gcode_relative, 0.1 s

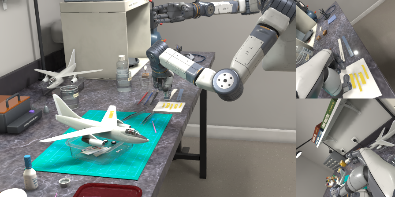R 435 -45 327, 1 100 2, 100 -1 0, 96, tips 15 -12 123, 21 106 124, 4 106 125, -13 107 122, -28 104 102. L 422 97 29, 0 -1 -100, -9 100 -1, 6, tips 17 -32 107, 18 -62 108, 6 -43 74, -10 -40 66, -22 -39 59. Camera 130 1482 505, 24 -92 -32, -97 -24 -4

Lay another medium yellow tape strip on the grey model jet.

T2 G91 G1 X-0.2 Y0.1 Z-2.3 A0.0 B0.0 C0.0 S6.3
